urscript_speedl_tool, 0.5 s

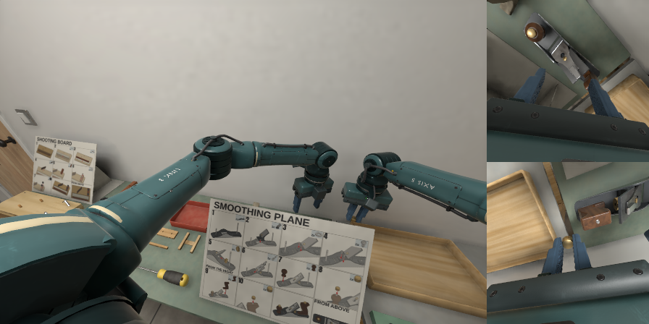R 366 439 362, 1 100 0, -95 1 32, 17. L 221 431 401, 0 100 2, 97 -1 24, 70. Base. Camera 604, 0 53 85, 100 0 0

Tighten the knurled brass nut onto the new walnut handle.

speedl(in_tool([0.006, 0.104, 0.009, 0.00, 0.00, -0.28]), a=5) # right
rq_move(255) # right
speedl(in_tool([0.151, -0.199, 0.020, -0.14, -0.41, -1.32]), a=5) # left
rq_move(92) # left
set_base([0.000, 0.000, 0.000])
